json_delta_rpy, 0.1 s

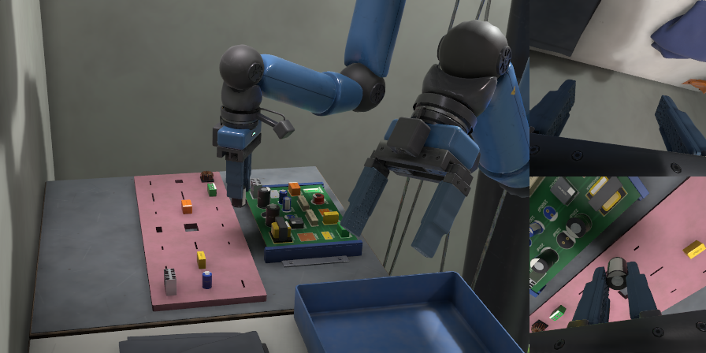R 452 -165 109, 1 0 -100, 79 61 1, 24. L 607 379 315, 65 20 -73, -7 98 20, 94. Base. Camera 1129 908 700, -52 -75 -41, -83 55 3

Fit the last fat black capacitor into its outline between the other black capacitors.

{"right": {"position": {"x": -15.0, "y": -3.4, "z": -0.5}, "rotation": {"roll": 0.1, "pitch": 0.1, "yaw": -11.2}, "grip": 0.21}}
